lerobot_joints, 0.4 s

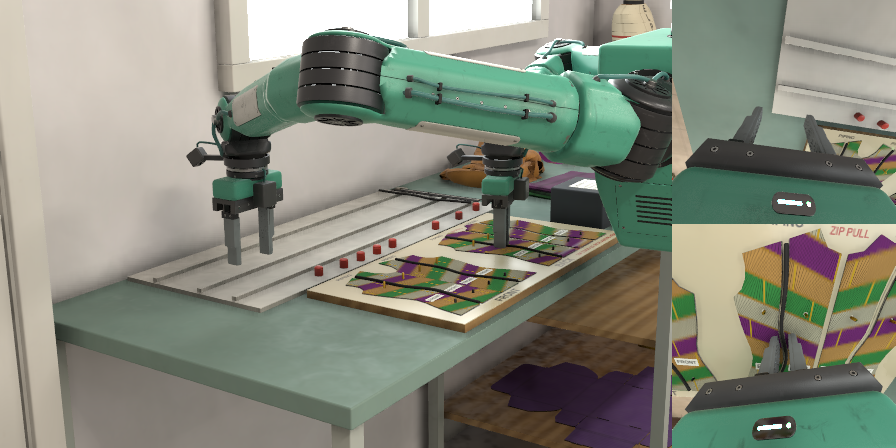R joints 90 33 -101 130 -98 81 -92, 392 -88 28, 0 0 -100, 17 -99 0, 14. L joints 112 51 -122 94 103 -75 32, 623 351 89, 0 1 -100, -9 -100 -1, 62. Torso joints 501. Base. Camera -311 1580 532, 52 -82 -25, -85 -53 -2
{"right_j1.pos": 89.8, "right_j2.pos": 33.2, "right_j3.pos": -101.4, "right_j4.pos": 130.0, "right_j5.pos": -97.7, "right_j6.pos": 81.4, "right_j7.pos": -92.2, "right_grip.pos": 13, "left_j1.pos": 112.3, "left_j2.pos": 50.7, "left_j3.pos": -122.4, "left_j4.pos": 93.5, "left_j5.pos": 102.8, "left_j6.pos": -74.8, "left_j7.pos": 31.8, "left_grip.pos": 57, "t1.pos": 501.3, "forward.pos": 0.0, "left.pos": 0.0, "turn_left.pos": 0.0}

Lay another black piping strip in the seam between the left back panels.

{"right_j1.pos": 91.4, "right_j2.pos": 34.6, "right_j3.pos": -100.0, "right_j4.pos": 129.6, "right_j5.pos": -95.1, "right_j6.pos": 82.3, "right_j7.pos": -93.6, "right_grip.pos": 13, "left_j1.pos": 111.1, "left_j2.pos": 48.2, "left_j3.pos": -121.4, "left_j4.pos": 95.4, "left_j5.pos": 102.3, "left_j6.pos": -73.9, "left_j7.pos": 36.3, "left_grip.pos": 22, "t1.pos": 501.3, "forward.pos": -0.1, "left.pos": -0.1, "turn_left.pos": 0.0}
